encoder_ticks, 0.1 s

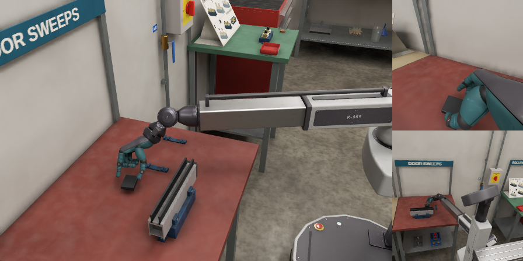R joints -19 88 321 30 -46 10, 897 408 53, -9 59 -80, 99 15 0, 32, tips 15 13 122, 15 83 123, 6 36 87, -9 31 78, -18 32 70. Torso joints 582. Base. Camera 417 1191 834, 25 -79 -56, -95 -30 0
1833,3051,321,2394,1527,2159,32,15,13,122,15,83,123,6,36,87,-9,31,78,-18,32,70,582,0,0,2048

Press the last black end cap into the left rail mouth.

1834,3037,322,2401,1538,2149,32,15,12,122,15,82,123,6,36,87,-9,31,77,-18,33,71,582,0,0,2048
